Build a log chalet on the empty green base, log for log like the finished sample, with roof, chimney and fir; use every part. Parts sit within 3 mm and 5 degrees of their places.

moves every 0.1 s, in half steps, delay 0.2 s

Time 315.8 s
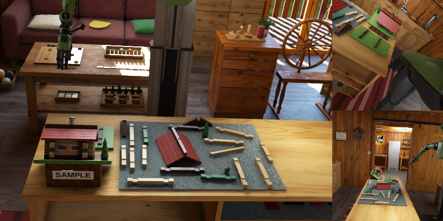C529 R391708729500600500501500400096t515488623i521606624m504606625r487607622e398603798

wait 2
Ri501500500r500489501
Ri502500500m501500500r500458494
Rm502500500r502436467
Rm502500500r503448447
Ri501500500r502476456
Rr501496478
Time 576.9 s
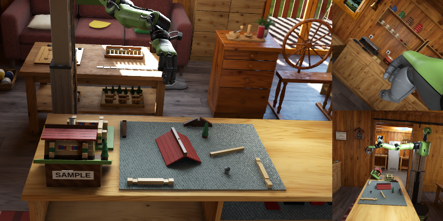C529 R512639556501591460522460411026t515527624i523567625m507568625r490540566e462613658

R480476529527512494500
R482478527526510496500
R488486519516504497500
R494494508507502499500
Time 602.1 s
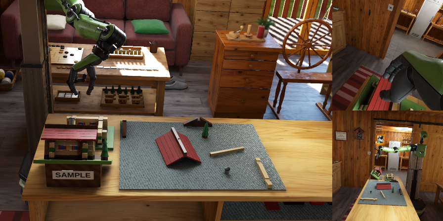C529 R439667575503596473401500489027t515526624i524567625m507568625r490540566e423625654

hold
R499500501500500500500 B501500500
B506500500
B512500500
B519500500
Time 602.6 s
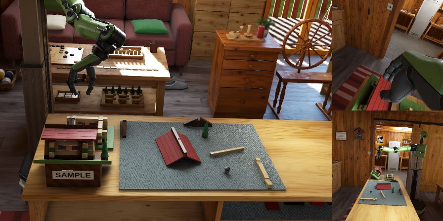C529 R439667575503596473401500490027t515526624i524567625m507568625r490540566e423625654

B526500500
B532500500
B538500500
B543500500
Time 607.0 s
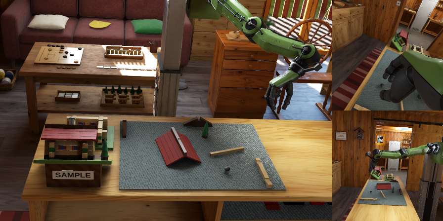C529 R621676592503596471401500489027t515526624i524567625m507568625r490540566e604629671

hold
hold
R500504500
R500512500e500512500
R500522500e500524500
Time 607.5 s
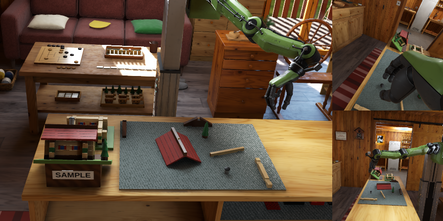C529 R621676592503596471401500489027t515526624i524567625m507568625r490540566e604629671

R500532500e500534500
R500538500e500538500
R500546500e501542501
R500552500e501544501
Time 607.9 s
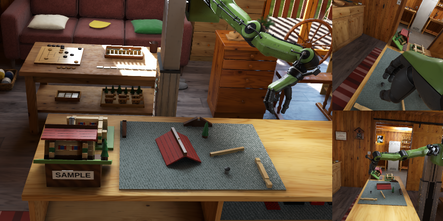C529 R621682592503596471401500489027t515526624i524567625m507568625r490540566e604633671

R500548500e501544501
R501544501e500542500
R501538501e500540500
R500540500e500540500
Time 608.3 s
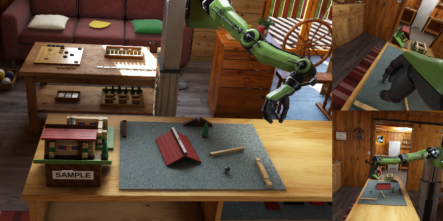C529 R621691592504596471401500489027t515526624i524567625m507568625r490540566e605642671

R500538500e500540500
R500538500e500540500
R500540500e500540500
R500540500e500540500
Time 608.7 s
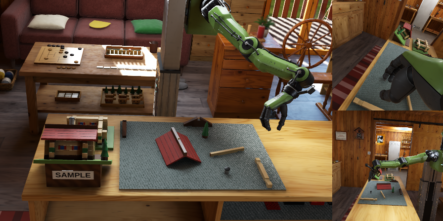C529 R621700592504596471401500489027t515526624i524567625m507568625r490540566e605651671

R500540500e500540500
R500538500e500540500
R500538500e500540500
R500540500e500540500
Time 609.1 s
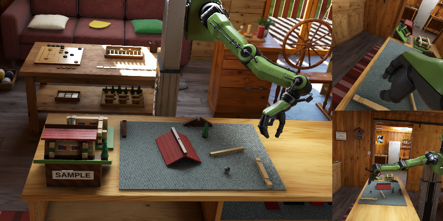C529 R621709592504596471401500489027t515526624i524567625m507568625r490540566e605659671

R500542500e500540500
R500540500e500540500
R501540501e500540500
R501538501e500540500
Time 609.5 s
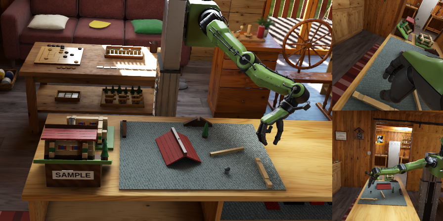C529 R621717592504596471401500489027t515526624i524567625m507568625r490540566e605668671

R500538500e500540500
R500540500e500540500
R500538500e500540500
R500540500e500540500
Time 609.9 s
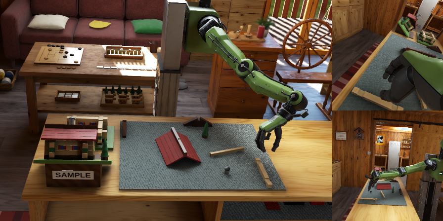C529 R621726592504596471401500489027t515526624i524567625m507568625r490540566e605676671

R500540500e500540500
R500540500e500540500
R500540500e500540500
R500536500e499540499
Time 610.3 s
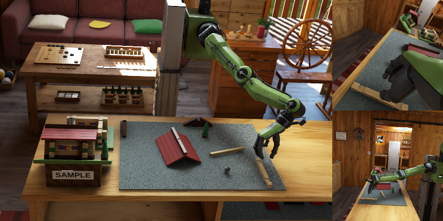C529 R621734592504596471401500489027t515526624i524567625m507568625r490540566e605685671

R500528500e497538497
R500518500e499528499
R500508500
R499502501
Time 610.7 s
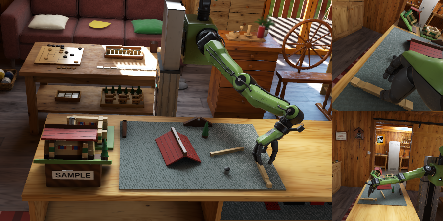C529 R621741592503596471401500489027t515526624i524567625m507568625r490540566e604693671

hold
hold
hold
R503518500
R503532500499500499500
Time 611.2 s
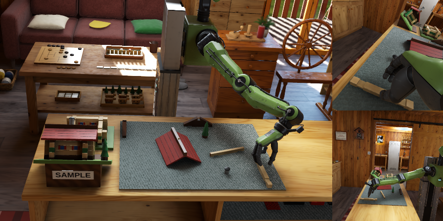C529 R621742592503596471401500490027t515526624i524567625m507568625r490540566e604695671

R503542500
R500540500499500499500
R500532500
R500522500499500499500t500505500i500495500m500496500
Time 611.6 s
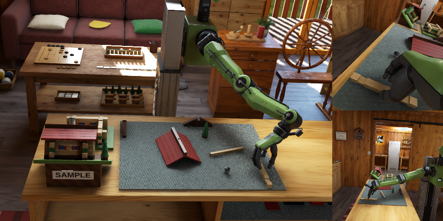C529 R621747592504595471401501489027t515526624i524567625m507568625r490540566e605696672

R500512500m500495500
Rt500505500i500494500m500495500
Rt500505500i500494500m500495500
Rt500505500i500494500m500495500
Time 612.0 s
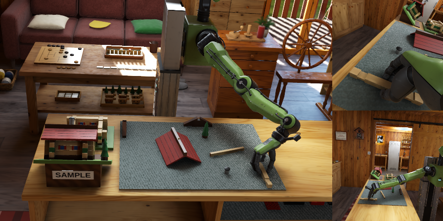C529 R621752592505595470401502489023t515528624i524565626m507566625r490540566e606697673

Rt500499500i500499500m500495500
R503504500t501504499i499497499m499499500
Rt501510497i499495498m499498499r500500498
Rt502515496i499493498m499497498r500500497
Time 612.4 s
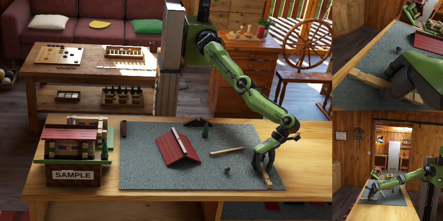C529 R621752592505595470401502489015t515531625i524561626m507561625r490540566e606697673

Rt501515496m500495498
R501500501i498492498r500500497
R500486500501500501500i498492497r500500497
R500468497m499494498
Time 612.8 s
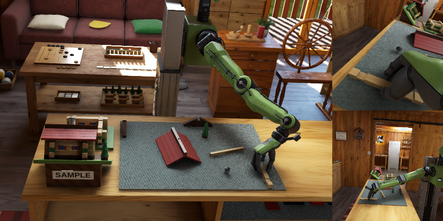C529 R621752592505595470401502489013t515532625i524560626m507561625r490540563e606697673

R503456489494494503500t502511497i499493498m499495498r500500497
R508454479486488505500t502510497i499494498m499496498
R517464468474478510500r500501497
R526474463468470513500r500501497
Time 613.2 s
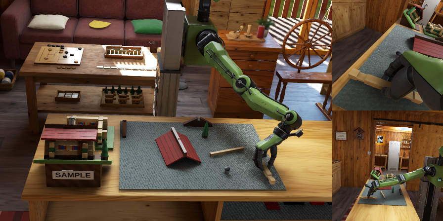C529 R622746591504595468401500486013t514532625i524560626m506561625r490540560e605696672

R528488472473470511500
R522494485481478509500
R512498495490488504500r500501499
hold
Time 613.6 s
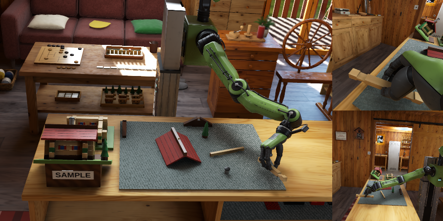C529 R627741584505587451406488469014t514532624i524560626m506561625r490541557e600701671

hold
R500500500
hold
R501496501
R501488501e500490500
R500478500e500480500
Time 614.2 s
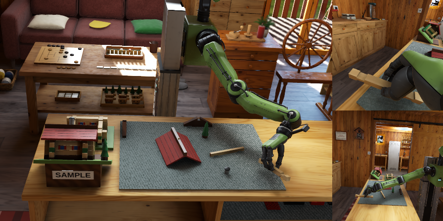C529 R628741583505586449407486466014t514532624i524560626m506561625r490542556e598702671

R499472501e500472500
R499466501e500466500
R499458501e500458500
R500452500e500454500
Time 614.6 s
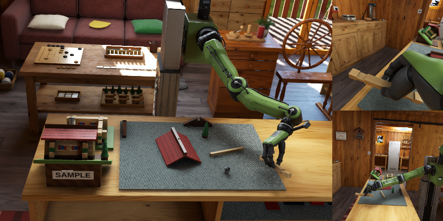C529 R628737583505586449407486466014t514532624i524560626m506561625r490542556e598699671

R499444501e499452499
R499444501e499452499
R500448500e500452500
R500456500e500456500
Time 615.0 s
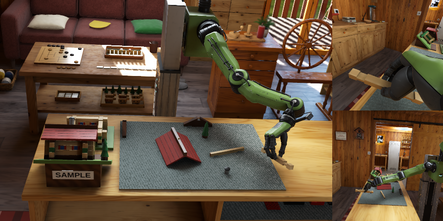C529 R628725583505586449407486467014t514532624i524560626m506561625r490542556e598689671

R500456500e500458500
R499460501e500460500
R499456501e500458500
R500456503e500456500
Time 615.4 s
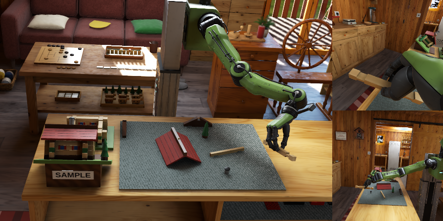C529 R628716583505586449407486466014t514532624i524560626m506561625r490542556e598680670

R501452501e500454500
R500452500e500454500
R500456500e500456500
R499456501e500456500
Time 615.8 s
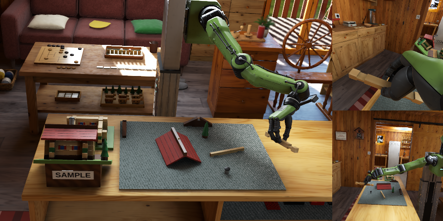C529 R628706583505586449407486467014t514532624i524560626m506561625r490542556e598670670

R499454501e500454500
R499450501e500454500
R499454501e500456500
R500454500e500456500
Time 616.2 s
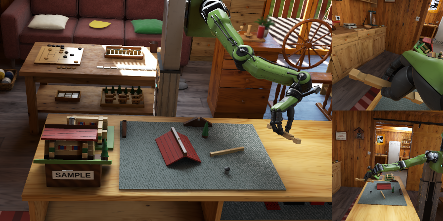C529 R628697583505586449407486467014t514532624i524560626m506561625r490542556e598661670

R500458500e500458500
R500458500e500458500
R499458501e500458500
R500456503e500456500
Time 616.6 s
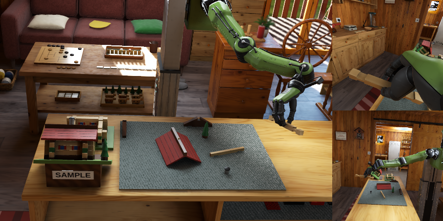C529 R628687583505586449407486466014t514532624i524560626m506561625r490542556e598651670

R500454503e500456500
R499452501e500456500
R500454500e500456500
R500456500e500456500
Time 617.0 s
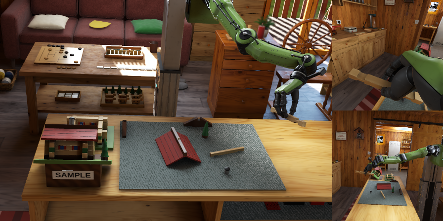C529 R628678583505586449407486467014t514532624i524560626m506561625r490542556e598642671

R499456501e500456500
R499454501e500454500
R499454501e500454500
R501460501t500510497m500496499r500501500e501458501
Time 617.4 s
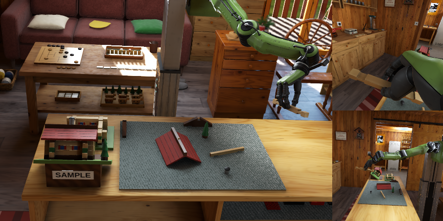C529 R628668583505586449407486467014t514532624i524560626m506561625r490542556e598633671

R501470501e501464501
R499478501e501474501
R499486501
hold
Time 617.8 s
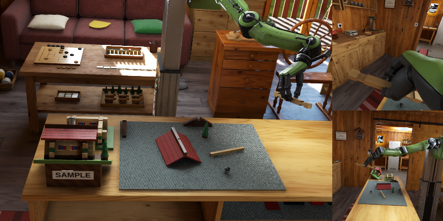C529 R628661583506586449407486466014t513532624i524560626m506561625r490543556e598624671

hold
hold
Rt503510497
hold
hold
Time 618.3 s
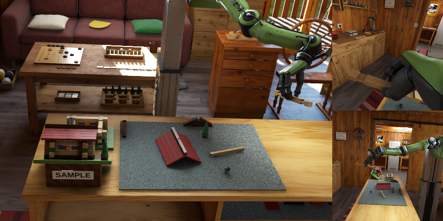C529 R628660583505586449407486467014t513532624i524560626m506561625r490543556e598622671

R500498500 B497500500
B491500500
B485500500
B479500500
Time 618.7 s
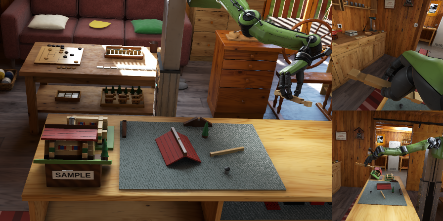C529 R628660583505586449407486467014t514532624i524560626m506561625r490543556e598622671

B472500500
B466500500
B460500500
B455500500
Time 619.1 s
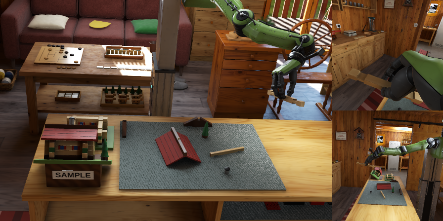C529 R619660582505586449407486466014t514532624i524560626m506561625r490543556e589622670

B450500500
B446500500
B441500500
B437500500
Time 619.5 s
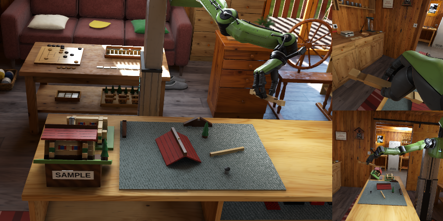C529 R601660581505586449407486466014t514532624i524560626m506561625r490543556e571622668

B433500500
B430500500
B428500500
B426500501
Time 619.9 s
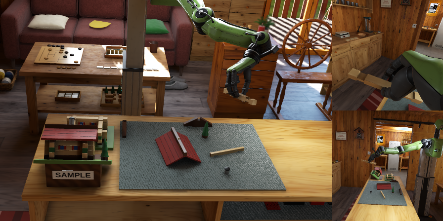C529 R579660579505586449407486466014t514532624i524560626m506561625r490543556e545622666

B425500501
B424500500
B424500500
B424500500
